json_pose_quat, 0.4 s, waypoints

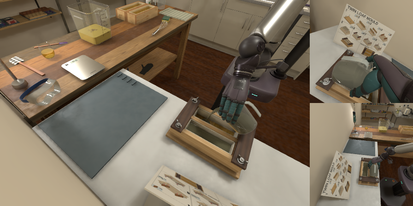R 466 19 181, 1 21 -98, 100 8 2, 84, tips 18 -3 125, 21 97 126, 3 96 126, -13 95 121, -28 91 108. Base. Camera 946 -46 625, -55 -35 -76, -59 81 5
{"arm": {"position": [0.466, 0.019, 0.181], "rotation": [0.068, -0.675, -0.731, -0.079], "gripper": 0.084, "thumb": [0.018, -0.003, 0.125], "index": [0.021, 0.097, 0.126], "middle": [0.003, 0.096, 0.126], "ring": [-0.013, 0.095, 0.121], "little": [-0.028, 0.091, 0.108]}, "base": [0.000, 0.000, 0.000]}

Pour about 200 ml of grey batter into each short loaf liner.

{"arm": {"position": [0.467, 0.016, 0.179], "rotation": [0.095, -0.672, -0.727, -0.106], "gripper": 0.069, "thumb": [0.017, 0.045, 0.123], "index": [0.020, 0.070, 0.127], "middle": [0.004, 0.076, 0.124], "ring": [-0.012, 0.089, 0.122], "little": [-0.027, 0.091, 0.108]}, "base": [0.000, 0.000, -0.001]}
